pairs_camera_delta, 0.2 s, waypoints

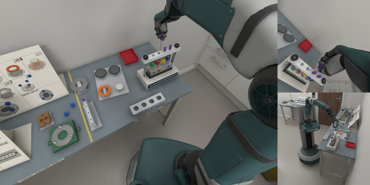R 107 -261 591, 17 47 87, -39 -78 49, 5, tips 14 36 124, 24 56 126, 7 55 125. Base. Camera 1462, 0 -53 -85

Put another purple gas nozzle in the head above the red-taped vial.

position x=+11 y=-3 z=+5 rotation rx=+0.5 ry=+0.5 rz=+0.8 grip=-5 thumb thumb_x=+1 thumb_y=+7 thumb_z=-2 index index_x=-1 index_y=-5 index_z=-2 middle middle_x=+0 middle_y=-2 middle_z=-1 | base forward=+0 left=+0 turn_left=+0.0
